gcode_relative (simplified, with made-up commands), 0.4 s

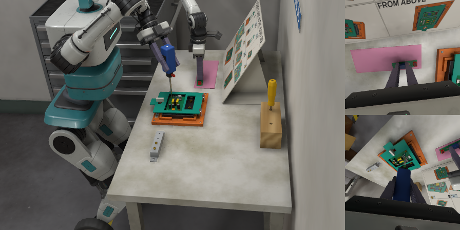R 380 -47 179, 49 -42 -76, 66 75 0, 42. L 465 150 23, 0 0 -100, 7 -100 0, 19. Base. Camera 699 -1531 1000, -18 80 -57, 98 17 -7

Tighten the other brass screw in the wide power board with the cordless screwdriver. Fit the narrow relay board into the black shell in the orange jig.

T1 G91 G1 X23.1 Y-47.5 Z16.8 A0.1 B0.2 C-2.0 S31.7
T2 G91 G1 X0.1 Y0.0 Z-0.5 A0.0 B0.0 C0.0 S14.6
